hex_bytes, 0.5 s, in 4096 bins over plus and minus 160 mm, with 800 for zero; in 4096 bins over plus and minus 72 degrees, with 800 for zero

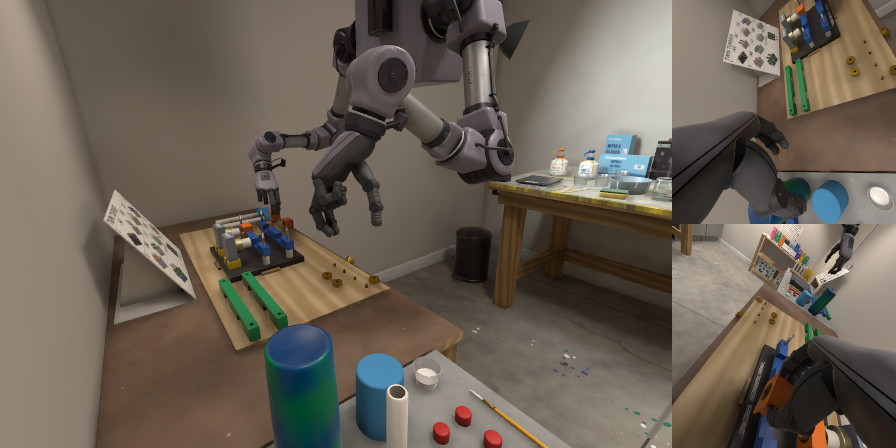R -237 312 1114, 0 100 0, 33 0 -94, 37, tips 15 20 124, 23 71 125, 5 73 125, -12 42 56, -28 40 51. L 18 168 493, 16 92 -34, 87 -30 -40, 65, tips 15 -7 125, 24 -86 125, 5 -87 125, -11 -40 66, -27 -37 60. Base. Camera 466, -2 32 95, 100 5 0

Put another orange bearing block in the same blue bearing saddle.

4F7C7E8167F68006DDC6A7FF7ED80280080080080080B80C800800800800800800800800800800800800533800800800800800800800800800800800800800800800800800800
